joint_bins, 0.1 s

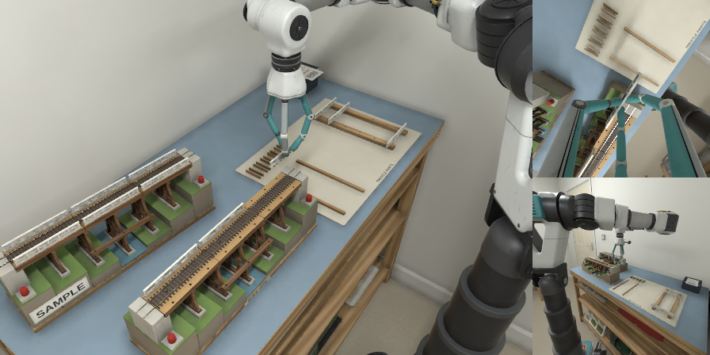R joints 69 80 -72 116 -92 90 79, 376 -336 191, -3 3 -100, -74 68 5, 9, tips 0 -4 198, 12 8 200, -13 7 200. Torso joints 485. Base. Camera 500 481 817, -7 -75 -66, -100 9 0

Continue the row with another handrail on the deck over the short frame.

130 117 128 123 126 131 134 0 128 128 128 128 128 128 128 128 128 128 128 128 128
